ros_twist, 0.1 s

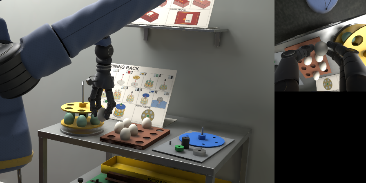R 552 59 921, 1 1 -100, -10 100 1, 37, tips 0 -30 177, 15 29 178, -15 30 178. Base. Camera -305 -1405 1358, 56 80 -20, 82 -57 4

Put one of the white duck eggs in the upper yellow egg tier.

twist: {linear: {x: -0.124, y: 0.129, z: 0.143}, angular: {x: 0.01, y: -0.02, z: 0.70}}
gripper: {position: 0.022}
thumb: {thumb_x: 0.000, thumb_y: 0.000, thumb_z: 0.000}
index: {index_x: 0.000, index_y: 0.000, index_z: 0.000}
middle: {middle_x: 0.000, middle_y: 0.000, middle_z: 0.000}
cmd_vel: {linear: {x: 0.000, y: 0.000}, angular: {z: 0.00}}
